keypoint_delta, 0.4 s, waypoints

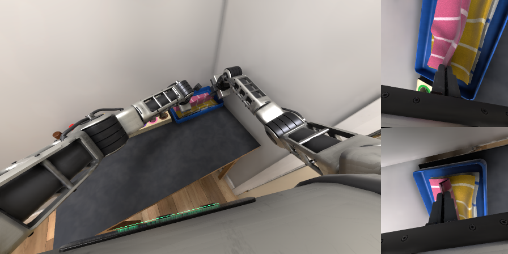R 125 483 568, -22 86 46, 38 51 -77, 2. L -51 484 481, -12 85 51, 38 51 -77, 2. Base. Head -12 55. Camera 1313, 0 82 57, 100 0 0

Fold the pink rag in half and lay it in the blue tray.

R508513488502505491499500498 L508513489501505489497502497 B500500500 E500500
